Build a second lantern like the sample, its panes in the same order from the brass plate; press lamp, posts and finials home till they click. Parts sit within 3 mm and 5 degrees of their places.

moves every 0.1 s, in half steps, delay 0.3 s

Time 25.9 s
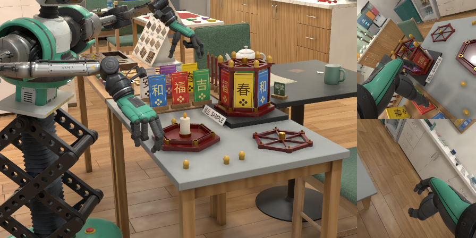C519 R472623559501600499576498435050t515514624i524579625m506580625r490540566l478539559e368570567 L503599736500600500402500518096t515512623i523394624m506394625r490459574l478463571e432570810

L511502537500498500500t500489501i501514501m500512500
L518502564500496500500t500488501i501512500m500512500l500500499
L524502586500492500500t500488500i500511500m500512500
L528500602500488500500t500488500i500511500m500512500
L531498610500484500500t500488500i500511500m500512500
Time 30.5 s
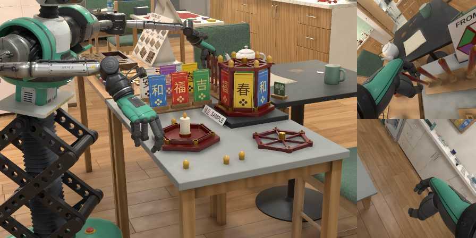C519 R472623559501600499576498435050t515514624i524579625m506580625r490540566l478539559e368570567 L531634834500600500418500443024t515473624i523434625m506433625r490460566l478461560e426577814

Lt500497500i500501500m500502500
Lt500495500i500503500m500504500
Lt500495500m500504500
Lt500495500i500504500m500504500
Lt500496500i500504500m500504500
Lt500496500m500504500
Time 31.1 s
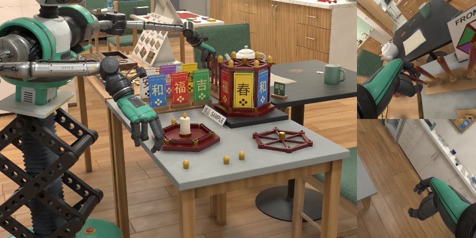C519 R472623559501600499576498435050t515514624i524579625m506580625r490540566l478539559e368570567 L531635834500600500418500443018t515469624i523436625m506436625r490460566l478461560e426577813

Lt500496500i500504500m500504500
Lt499496500i500504500m500504500
Lt499499500i500504500m501500500
Lt499501500i500504501m500499500
Li500504500
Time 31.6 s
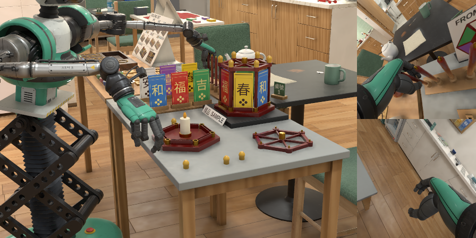C519 R472623559501600499576498435050t515514624i524579625m506580625r490540566l478539559e368570567 L531635834500600500418500443007t516464625i523441625m506442625r490460566l478461560e426577813

Lt500495498i500500499m500502499l501500499
Lt501490497i500501498m500505498r500499498l501500498
Lt501491498i500500499m500504499r500500497l501500497
Lt501494499r500500497
Li499502500r500500497l500500497
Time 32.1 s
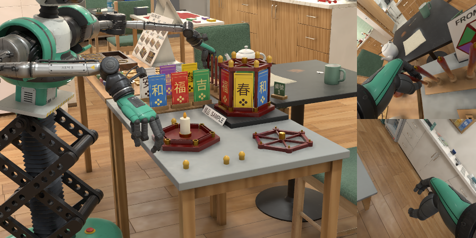C519 R472623559501600499576498435050t515514624i524579625m506580625r490540566l478539559e368570567 L531635834500600500418500443005t515463624i524445625m506441625r490460566l479461560e426577813

Lm500505498r500500497
Lt500495498r500500497l500500498
hold
Lt500494498i500502499r500499498l500499498
L500490500
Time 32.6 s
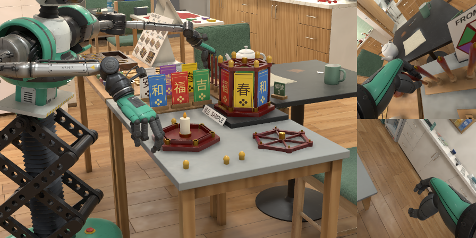C519 R472623559501600499576498435050t515514624i524579625m506580625r490540566l478539559e368570567 L531635834500600500418500443004t516462625i523445625m507442626r490460561l479461555e426577813

L500472500
L500452500t500493498r499499499l500499499
L500438500
L500422500r500499499
L500406500i499502499r500499499
L500392497l500500499e504476499
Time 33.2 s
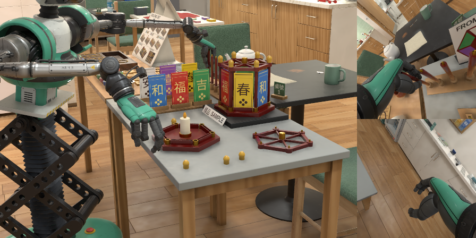C519 R472623559501600499576498435050t515514624i524579625m506580625r490540566l478539559e368570567 L531629834501600500418500443004t516462624i524445625m507442626r490459559l478459553e426576814

L500384492t500493498m499505498r500499499
L500382480t500492497i499503499r500499499
L497386463500498500500r500499499l500500499
L495398441500496500500r500500499
L493412419500496500500
